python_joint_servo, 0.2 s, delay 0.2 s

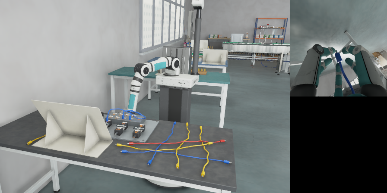R joints 23 87 81 62 43 -157, 528 -30 564, 9 62 -78, 21 76 62, 41, tips 0 -28 146, 27 -8 146, 17 23 147, -17 23 146, -27 -9 147. Torso joints 698. Base. Camera 2124 688 1499, -87 -40 -29, -42 91 1
arm.servo_j([0.395, 1.512, 1.409, 1.085, 0.753, -2.733])
arm.gripper.move(0.041)
arm.move_thumb(0.000, -0.028, 0.146)
arm.move_index(0.027, -0.008, 0.146)
arm.move_middle(0.017, 0.023, 0.147)
arm.move_ring(-0.017, 0.023, 0.146)
arm.move_little(-0.027, -0.009, 0.147)
torso.move(0.698)
base.move(0.000, 0.000, 0.000)

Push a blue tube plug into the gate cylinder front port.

arm.servo_j([0.389, 1.515, 1.408, 1.094, 0.749, -2.736])
arm.move_thumb(0.000, -0.029, 0.146)
arm.move_index(0.027, -0.009, 0.146)
arm.move_middle(0.017, 0.023, 0.146)
arm.move_little(-0.028, -0.009, 0.146)
